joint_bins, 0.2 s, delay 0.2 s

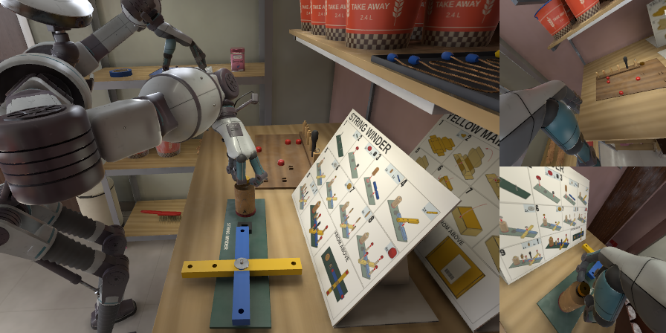R joints -24 98 55 129 69 -115 135, 518 -511 1002, 1 0 -100, -9 -100 0, 8, tips 8 38 134, 42 76 135, 9 56 86. L joints 148 38 -81 134 87 -97 96, 508 15 1203, 0 0 -100, -100 0 0, 119, tips 21 14 152, 30 -130 154, 6 -130 154. Torso joints 398. Camera 270 -1134 1406, 35 81 -47, 91 -41 -2

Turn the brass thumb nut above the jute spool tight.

128 128 128 128 128 128 128 0 130 127 128 127 128 128 128 128 128 128 128 128 128 128 128 128 255 128 128 128 128 128 128 128 128 128 128
